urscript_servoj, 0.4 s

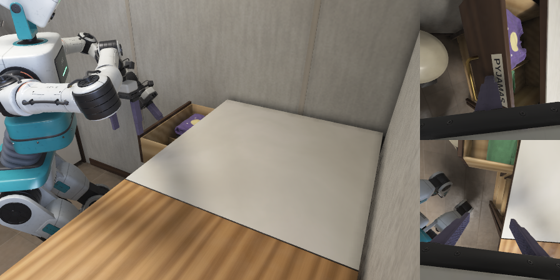R joints 102 44 -86 131 -79 97 42, 328 -160 912, 6 -6 -100, 70 -70 8, 100. L joints 73 68 -105 113 -122 20 106, 490 198 730, 50 -50 -71, 50 -50 70, 0. Torso joints 269. Base. Camera 353 -1137 1417, 23 83 -51, 96 -27 -1
servoj([1.7771, 0.7671, -1.4929, 2.2821, -1.3747, 1.6979, 0.7390]) # right
rq_move(56) # right
servoj([1.2738, 1.1846, -1.8412, 1.9750, -2.1307, 0.3532, 1.8448]) # left
rq_move(255) # left
set_torso([0.269])
set_base([0.000, 0.000, 0.0000])

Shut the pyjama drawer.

servoj([1.7754, 0.7681, -1.4938, 2.2806, -1.3761, 1.6969, 0.7364]) # right
servoj([1.2645, 1.0170, -1.7888, 1.8583, -2.1363, 0.4006, 1.9040]) # left
set_base([0.000, 0.000, -0.0002])
